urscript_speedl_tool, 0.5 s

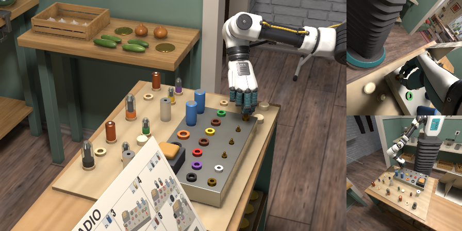R 206 784 1276, 0 100 0, 15 0 -99, 6, tips 14 36 124, 24 58 125, 6 55 125, -10 40 64, -21 39 57. Base. Camera 882, 0 53 85, 100 0 0

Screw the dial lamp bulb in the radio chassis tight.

speedl(in_tool([-0.001, -0.001, 0.001, 0.00, 0.01, 0.77]), a=5)
rq_move(255)
set_thumb([0.000, 0.000, 0.000])
set_index([0.000, 0.000, 0.000])
set_middle([-0.001, -0.002, -0.001])
set_ring([0.000, -0.001, -0.008])
set_little([0.000, 0.001, -0.006])
set_base([0.000, 0.000, 0.000])
